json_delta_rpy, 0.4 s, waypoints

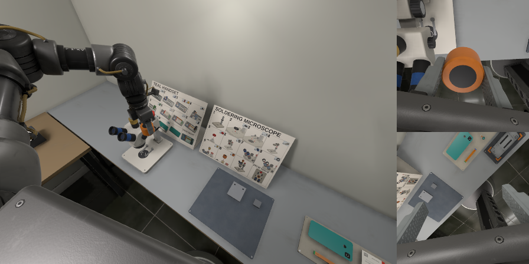R 390 -409 1369, 0 0 -100, -77 -64 0, 110. L 500 396 1124, 1 -1 -100, -50 -86 0, 52. Base. Head 20 48. Camera 124 28 1629, 63 23 -74, 34 -94 0

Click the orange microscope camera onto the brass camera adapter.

{"right": {"position": {"x": 0.3, "y": 0.5, "z": 0.2}}, "left": {"position": {"x": 34.9, "y": 83.9, "z": 41.7}, "rotation": {"roll": 0.7, "pitch": 0.7, "yaw": -1.8}, "grip": 0.38}, "base": {"forward": -0.1, "left": 0.0, "turn_left": 0.0}}
